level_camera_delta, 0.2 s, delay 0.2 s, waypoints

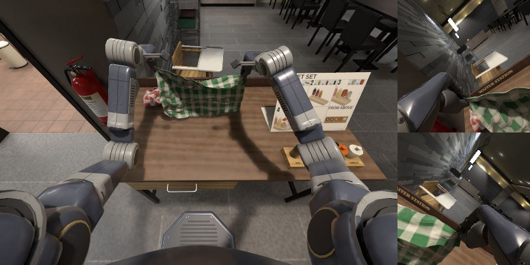R 202 364 584, 0 92 39, 0 -39 92, 0, tips 14 38 124, 24 46 124, 6 49 125, -10 43 56, -22 42 51. L -187 339 583, 0 92 39, 0 39 -92, 0, tips 13 -39 125, 24 -47 125, 6 -50 126, -10 -43 56, -22 -42 51. Base. Head 0 54. Camera 1451, 0 81 58, 100 0 0

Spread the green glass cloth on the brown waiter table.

R502510498t507542475i492480489m497481487r500500500l501499501 L499510497499500500500t507461480i494516492m499518489r500500500l501501501 B501500500
